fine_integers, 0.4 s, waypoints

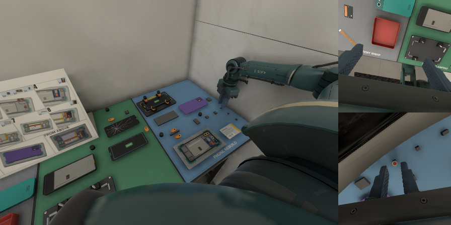R 388 -555 36, -2 0 -100, -94 34 1, 23. L 356 326 273, 0 0 -100, 0 -100 0, 110. Base. Head -32 45. Camera 98 -43 483, 60 -37 -71, -53 -85 0
38796,-55486,3606,18021,-25577,-137,2348,35556,32591,27276,31414,9,0,11000,0,0,0,-5549,7842

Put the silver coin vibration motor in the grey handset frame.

38473,-55817,2203,20158,-24019,-165,2349,35561,32583,27275,31415,7,-1,11000,-3,3,0,-5521,7840
